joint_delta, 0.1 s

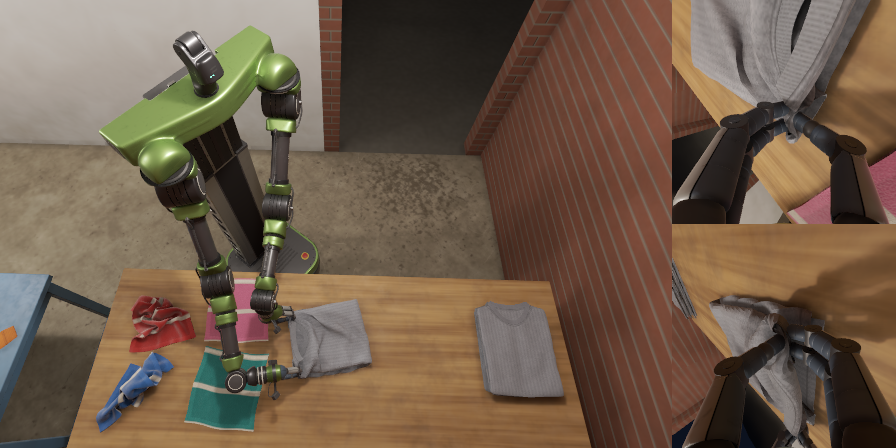R joints 38 27 48 83 -85 74, 624 -390 832, 44 51 -74, -48 -56 -67, 0, tips 0 -6 144, 12 11 145, -12 9 146. L joints -58 40 43 1 -72 117, 465 -252 831, 40 42 -81, -35 -75 -56, 0, tips 0 15 143, 12 -1 145, -12 0 146. Torso joints 659. Base. Camera 806 -396 2293, -28 36 -89, 78 62 0

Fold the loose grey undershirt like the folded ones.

R513518450532481459500t500524485i500481492m500478489 L482537423455513526501t500477488i500517490m500521488 B500500500
